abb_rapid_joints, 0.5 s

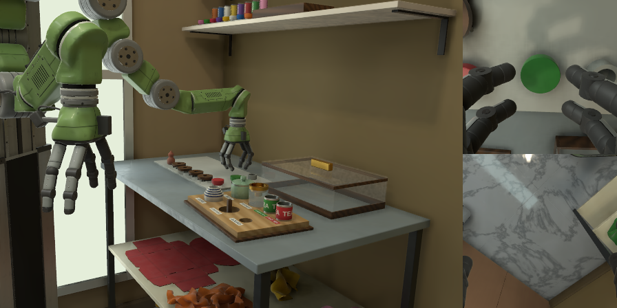R joints 36 -41 72 85 111 159 -15, 323 -372 209, 0 0 -100, 0 100 0, 126, tips 18 -74 147, 18 74 147, -18 74 147, -18 -74 147. L joints 45 20 17 57 142 114 -39, 430 547 67, 0 0 -100, 72 69 0, 42, tips 18 29 147, 18 -29 146, -18 -30 146, -18 29 147. Torso joints 842. Base. Camera 706 -1048 429, -18 96 -19, 98 19 3
T_ROB_R: MoveAbsJ [36.0,-40.6,72.3,84.9,110.6,158.7,-15.4], vmax, fine, tool0;
T_ROB_R: g_MoveTo 126.1;
T_ROB_R: Set_thumb [18.4,-73.8,146.7];
T_ROB_R: Set_index [18.4,73.7,146.7];
T_ROB_R: Set_middle [-18.4,73.7,146.7];
T_ROB_R: Set_ring [-18.4,-73.7,146.7];
T_ROB_L: MoveAbsJ [45.1,19.6,16.8,57.1,142.5,114.2,-39.2], vmax, fine, tool0;
T_ROB_L: g_MoveTo 42.2;
T_ROB_L: Set_thumb [18.1,29.3,146.8];
T_ROB_L: Set_index [18.4,-28.9,146.3];
T_ROB_L: Set_middle [-18.4,-29.5,146.3];
T_ROB_L: Set_ring [-18.4,29.1,146.6];
Set_torso [842.3];
Set_base [0.0,0.0,0.0];

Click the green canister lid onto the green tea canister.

T_ROB_L: MoveAbsJ [45.0,22.2,12.4,53.5,146.4,106.4,-35.2], vmax, fine, tool0;
T_ROB_L: g_MoveTo 42.3;
T_ROB_L: Set_thumb [18.1,29.4,146.8];
T_ROB_L: Set_index [18.4,-28.6,146.3];
T_ROB_L: Set_middle [-18.4,-29.7,146.2];
T_ROB_L: Set_ring [-18.4,29.3,146.5];
Set_base [-0.1,0.1,0.0];
